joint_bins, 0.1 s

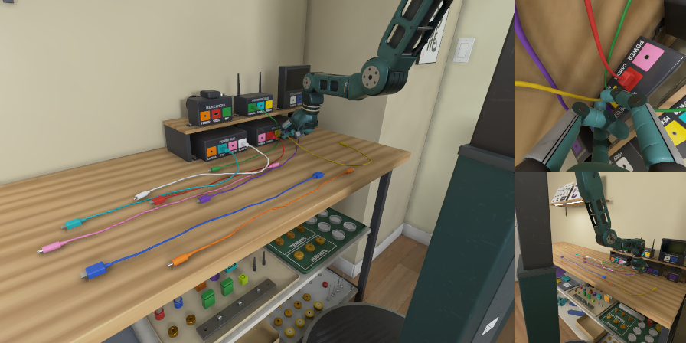R joints -1 16 72 1 -83 -14, 579 38 34, 68 18 -71, 68 18 71, 16, tips 0 30 105, 8 5 150, -8 5 150. Torso joints 816. Base. Camera -311 623 370, 81 -41 -42, -45 -89 1

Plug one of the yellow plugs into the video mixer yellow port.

128 130 125 128 129 128 32 128 128 128 128 128 128 128 128 128 128 128 128 128
